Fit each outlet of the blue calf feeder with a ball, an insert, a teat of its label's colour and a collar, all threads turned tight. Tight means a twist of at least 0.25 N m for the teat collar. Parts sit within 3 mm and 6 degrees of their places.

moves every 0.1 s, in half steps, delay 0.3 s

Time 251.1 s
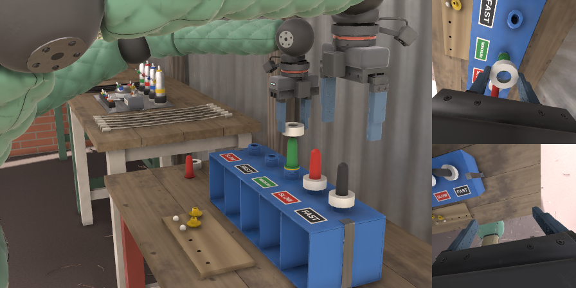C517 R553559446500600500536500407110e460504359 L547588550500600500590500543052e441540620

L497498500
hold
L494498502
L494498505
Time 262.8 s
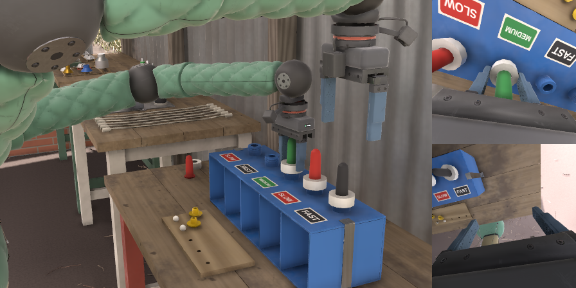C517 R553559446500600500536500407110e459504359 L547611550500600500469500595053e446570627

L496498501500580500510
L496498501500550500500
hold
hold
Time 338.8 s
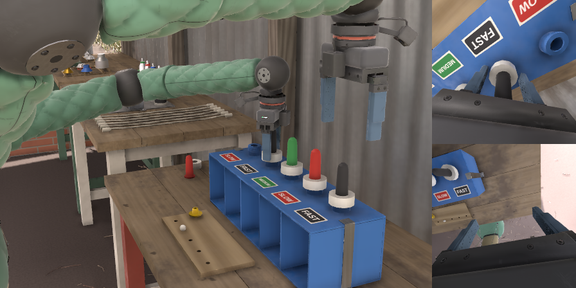C517 R553559446500600500536500407110e459505359 L537612575499600500541500591063e432576643

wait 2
L497498500499454498500e509502492
L497498500500408497500
L497496503500388500500e505494493
L497496503500388500500
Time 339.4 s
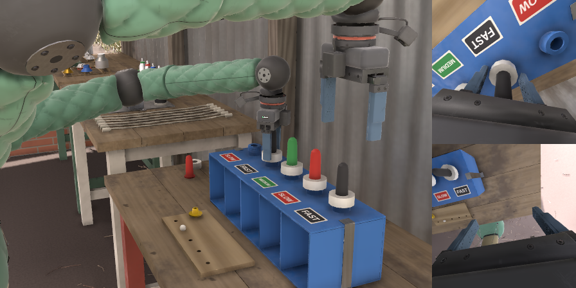C517 R553559446500600500536500407110e459505359 L537612575500600500530500595063e432575643

L498496501500384500500
L497496500500386500500e511500491
L496498501500386500500e505492493
L496496501500386500500
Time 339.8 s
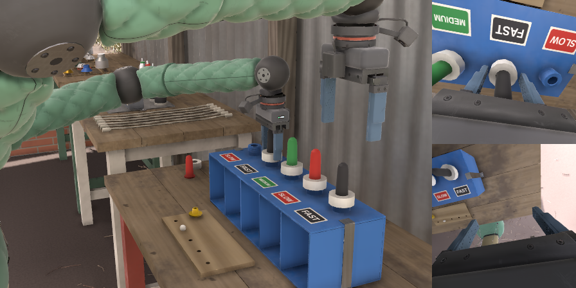C517 R553559446500600500536500407110e459505359 L537612575500600500460500592063e431574643

L497498500500386500500
L498496501500386500500e506494492
L498498501500386500500
L497496503500386500500
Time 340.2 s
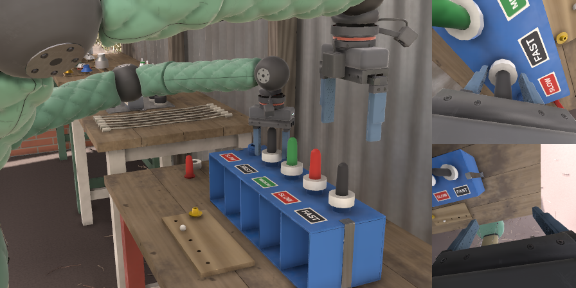C517 R553559446500600500536500407110e459505359 L537612575500600500402500522063e431572643

L497498500500388500500e511498491
L497498500500384500500
L497496500500384500500e508492491
L497498503500384500500
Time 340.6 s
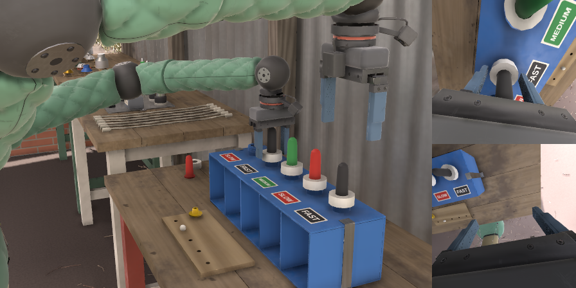C517 R553559446500600500536500407110e459505359 L537612575500600500418500443063e431570643

L498496501500386500500e508494491
L497496500500388500500
L496496501499386498500e506490492
L496498501499386498500
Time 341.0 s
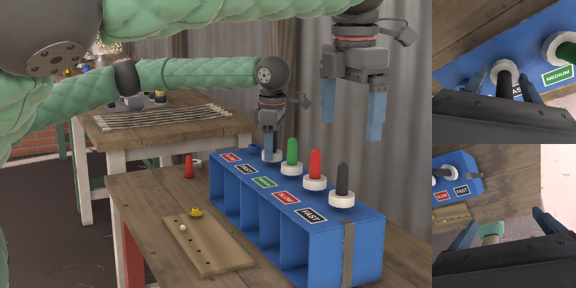C517 R553559446500600500536500407110e459505359 L537612575499600500489500401063e431567643

L497496503500386500500e510492490
L498496501500386500500
L498496501500386500500e505488491
L496498501500390500500
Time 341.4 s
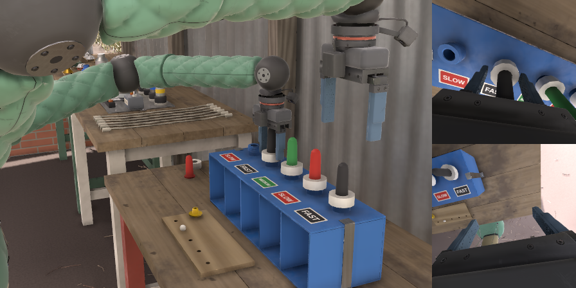C517 R553559446500600500536500407110e459505359 L537612575500600500566500425063e430564643

L497496500500404500500
L498496501500420500460
L498498501500450500460e506496492
L498498501502480499460
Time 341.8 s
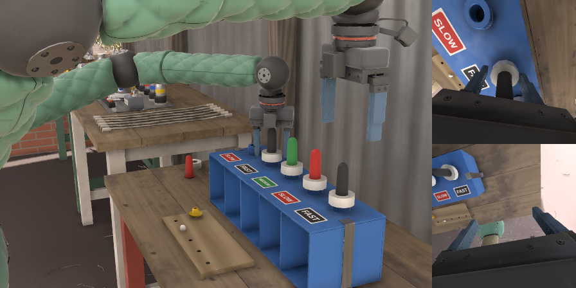C517 R553559446500600500536500407110e459505359 L537612575500600500600500493063e429561642

L497496500502494499460
L496496501500498500490
L496496501499500498490
L496496501499500498490
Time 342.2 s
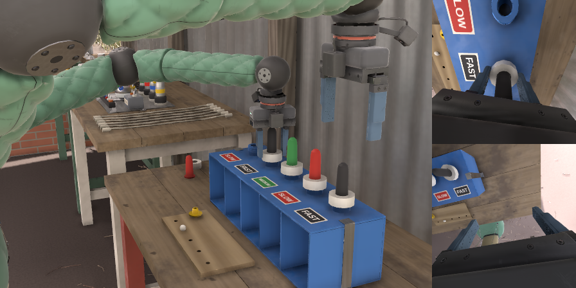C517 R553559446500600500536500407110e459505359 L537612575500600500599500516052e429559642

hold
hold
hold
hold
L497496500500546500500
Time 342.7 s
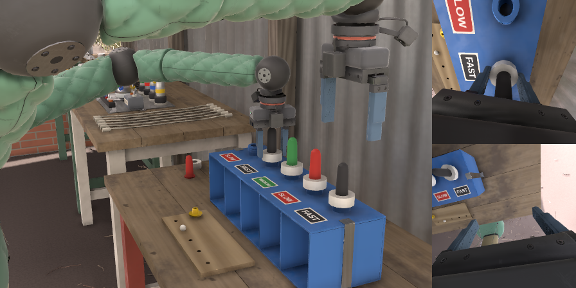C517 R553559446500600500536500407110e459505359 L537612575500600500599500517052e429559642

L497498500500592500500
L496498501500612500500e513524494
L496498501500614500500
L494500499500614500500e513524494
L494500499500614500500
